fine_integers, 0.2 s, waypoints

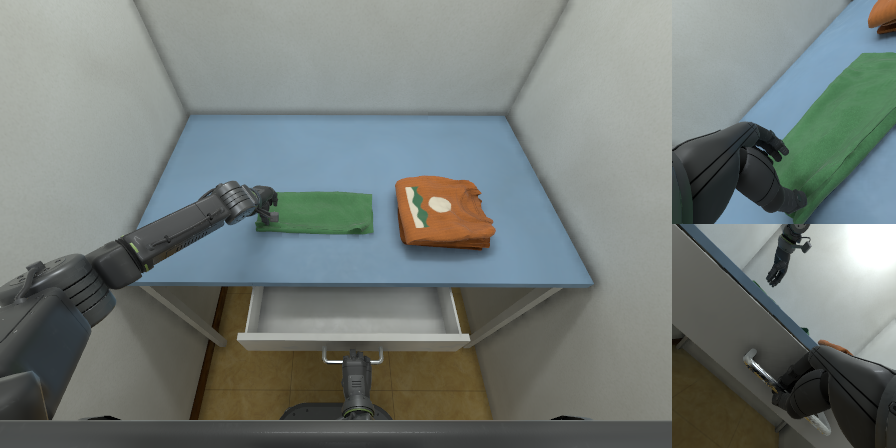R 274 -31 710, 50 0 -87, 87 1 50, 0, tips 13 35 104, 18 44 106, 4 43 104, -10 44 103, -24 48 93. L 615 177 866, 8 -2 -100, -98 17 -8, 47, tips 12 -9 105, 18 -69 105, 4 -69 105, -11 -69 102, -23 -71 92. Base. Head 0 54. Camera 130 1 1498, 58 0 -82, 0 -100 0
27402,-3076,71037,19163,19379,5137,0,1289,3502,10350,1796,4400,10581,408,4294,10378,-1046,4443,10282,-2352,4757,9311,61510,17721,86639,-19947,23642,-953,4691,1243,-945,10487,1783,-6903,10536,371,-6889,10525,-1070,-6946,10246,-2341,-7093,9155,0,0,0,-4,9512

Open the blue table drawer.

24374,-3106,71198,19287,19341,5177,0,1687,6465,8602,1575,2478,9641,434,3781,10036,-984,3935,10073,-2304,4187,9149,61407,17696,86736,-19938,23631,-963,4694,1254,-921,10486,1778,-6864,10535,375,-6896,10521,-1067,-6965,10248,-2342,-7100,9155,19,-8,0,0,9513
